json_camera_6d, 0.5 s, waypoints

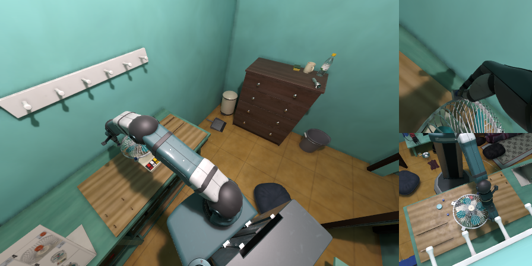R -545 59 876, -1 65 76, -82 -44 36, 0, tips 15 39 124, 17 51 126, 6 44 74. Base. Camera 1666, 0 -64 -77
{"arm": {"position": [-0.545, 0.059, 0.876], "rotation": [-0.571, 0.620, -0.538, -0.821, -0.442, 0.362], "gripper": 0.000, "thumb": [0.015, 0.039, 0.124], "index": [0.017, 0.051, 0.126], "middle": [0.006, 0.044, 0.074]}, "base": [0.000, 0.000, 0.000]}

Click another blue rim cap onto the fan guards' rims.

{"arm": {"position": [-0.544, 0.075, 0.894], "rotation": [-0.570, 0.620, -0.539, -0.822, -0.437, 0.366], "gripper": 0.000, "thumb": [0.016, 0.047, 0.122], "index": [0.018, 0.043, 0.123], "middle": [0.007, 0.044, 0.068]}, "base": [0.000, 0.000, 0.000]}
